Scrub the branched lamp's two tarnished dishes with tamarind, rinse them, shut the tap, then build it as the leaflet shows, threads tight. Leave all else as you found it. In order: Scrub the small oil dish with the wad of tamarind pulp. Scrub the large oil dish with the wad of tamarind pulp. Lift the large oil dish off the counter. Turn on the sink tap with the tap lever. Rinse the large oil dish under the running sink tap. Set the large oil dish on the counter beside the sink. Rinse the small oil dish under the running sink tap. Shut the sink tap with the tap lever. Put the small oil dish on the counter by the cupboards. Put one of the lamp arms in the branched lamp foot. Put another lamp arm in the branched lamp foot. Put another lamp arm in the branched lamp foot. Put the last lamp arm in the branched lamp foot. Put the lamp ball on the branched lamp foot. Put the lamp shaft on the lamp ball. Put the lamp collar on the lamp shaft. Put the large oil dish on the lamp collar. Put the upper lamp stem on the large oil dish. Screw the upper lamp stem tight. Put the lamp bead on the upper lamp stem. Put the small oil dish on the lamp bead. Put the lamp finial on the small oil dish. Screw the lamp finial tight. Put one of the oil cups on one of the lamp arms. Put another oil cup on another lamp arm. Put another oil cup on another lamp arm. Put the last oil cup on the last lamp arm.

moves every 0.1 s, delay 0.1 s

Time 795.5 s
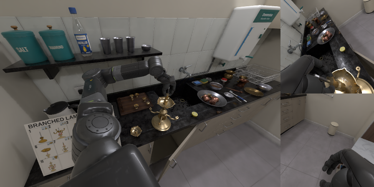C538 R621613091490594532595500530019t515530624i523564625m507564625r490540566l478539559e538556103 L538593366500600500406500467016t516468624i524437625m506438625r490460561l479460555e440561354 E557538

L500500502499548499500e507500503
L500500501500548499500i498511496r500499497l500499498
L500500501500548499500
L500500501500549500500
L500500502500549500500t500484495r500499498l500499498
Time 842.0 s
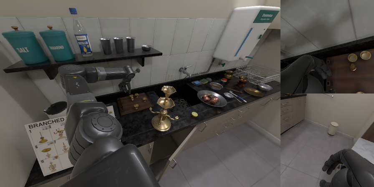C538 R621613091490594532595500530019t515530624i523564625m507564625r490540566l478539559e539556103 L469625412517598492575482436032t515477624i524429625m506429625r490460566l478461559e426555346 E557538

L509539535496480500500
L512539535496481500500
L512537534497482499500
L511530527498486499500
L507520519499489500500
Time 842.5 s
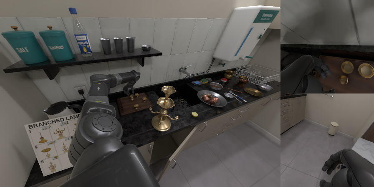C538 R621613091490594532595500530019t515530624i523564625m507564625r490540566l478539559e538556103 L473644428521597491590477463032t515477624i524429625m506429625r490460566l478461559e449571355 E557538

L504510510
hold
hold
hold
L501501501
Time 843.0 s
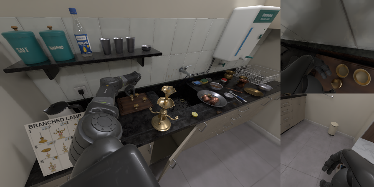C538 R621613091490594532595500530019t515530624i523564625m507564625r490540566l478539559e538556103 L474646430521598492592478467032t515477624i524429625m506429625r490460566l478461559e455574357 E557538

L502507501
L503514500500500499500
L503519499
L502519499
L501518500
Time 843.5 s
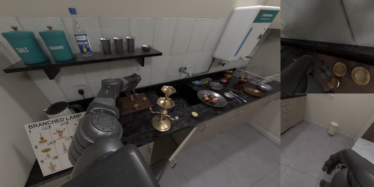C538 R621613091490594532595500530019t515530624i523564625m507564625r490540566l478539559e538556103 L475653430522597492592477467032t515477624i524429625m506429625r490460566l478461559e457577356 E557538

L500515500
L501510500
hold
hold
Lt500498500i500502500m500502500
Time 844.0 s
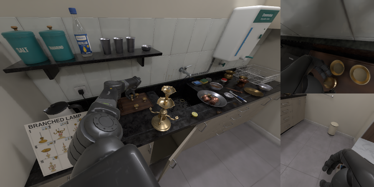C538 R621613091490594532595500530019t515530624i523564625m507564625r490540566l478539559e538556103 L474657430522597492592477467032t515477624i524429625m506429625r490460566l478461559e458579356 E557538

Lt500496500i500504500m500505500
Li500504500
Lt500497500i500504500m500505500
Lt500497500i500504500m500505500
Lt500497500i500505500m500505500
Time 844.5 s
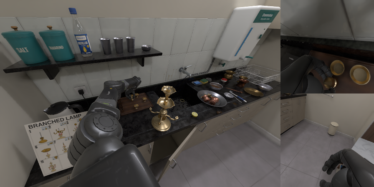C538 R621613091490594532595500530019t515530624i523564625m507564625r490540566l478539559e538556103 L474657430522597492592477467023t515473624i524434625m506435625r490460566l478461559e458579356 E557538

Lt500501500i499500500m500501500
Lt500495499i499501499m500502499r500500499
Lt501490498i499503499m500504498r500500497l501500497
Lt501487496i499506498m500506497
Lt501488497r500500497
